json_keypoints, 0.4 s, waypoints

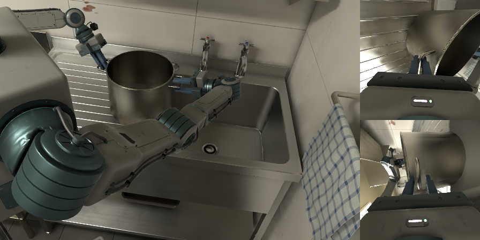R 643 181 458, -45 85 -28, 16 -23 -96, 30. L 476 448 447, 25 -50 -83, 51 -66 55, 9. Camera 22 -548 1197, 48 54 -69, 79 -61 7
{"right": {"points": [697.0, 79.5, 491.6, 638.5, 186.8, 482.2, 646.7, 175.4, 434.3]}, "left": {"points": [445.8, 507.5, 547.2, 483.2, 438.4, 455.3, 468.5, 457.5, 439.5]}}

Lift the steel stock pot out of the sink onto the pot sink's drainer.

{"right": {"points": [717.2, 36.4, 503.4, 658.7, 143.7, 493.8, 666.9, 132.3, 446.0]}, "left": {"points": [434.9, 556.1, 544.4, 452.7, 478.1, 454.5, 442.5, 491.2, 443.3]}}
